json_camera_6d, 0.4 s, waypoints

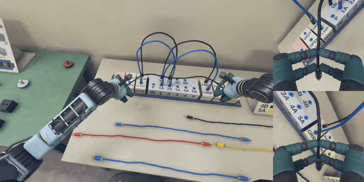R 387 -15 617, 1 -3 100, 59 -80 -3, 0, tips 19 -7 109, 19 8 109, -19 9 109, -19 -9 109. L -56 -14 642, 29 -8 95, 59 80 -11, 0, tips 19 7 109, 19 -8 109, -19 -9 109, -19 9 109. Base. Head 0 54. Camera 643, 0 -58 -81
{"right": {"position": [0.387, -0.015, 0.617], "rotation": [-0.805, -0.594, -0.010, 0.594, -0.804, -0.033], "gripper": 0.000, "thumb": [0.019, -0.007, 0.109], "index": [0.019, 0.008, 0.109], "middle": [-0.019, 0.009, 0.109], "ring": [-0.019, -0.009, 0.109]}, "left": {"position": [-0.056, -0.014, 0.642], "rotation": [0.756, -0.592, -0.278, 0.587, 0.802, -0.111], "gripper": 0.000, "thumb": [0.019, 0.007, 0.109], "index": [0.019, -0.008, 0.109], "middle": [-0.019, -0.009, 0.109], "ring": [-0.019, 0.009, 0.109]}, "base": [0.000, 0.000, 0.000], "head": [0.001, 0.949]}

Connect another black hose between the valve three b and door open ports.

{"right": {"position": [0.342, -0.044, 0.627], "rotation": [-0.636, -0.725, -0.264, 0.770, -0.620, -0.152], "gripper": 0.000, "thumb": [0.019, -0.001, 0.104], "index": [0.019, -0.003, 0.100], "middle": [-0.019, -0.001, 0.102], "ring": [-0.019, 0.001, 0.102]}, "left": {"position": [-0.064, -0.034, 0.639], "rotation": [0.563, -0.698, -0.443, 0.761, 0.647, -0.051], "gripper": 0.000, "thumb": [0.019, 0.001, 0.104], "index": [0.019, 0.002, 0.101], "middle": [-0.019, 0.001, 0.101], "ring": [-0.019, -0.001, 0.101]}, "base": [0.000, 0.000, 0.000], "head": [0.000, 0.949]}
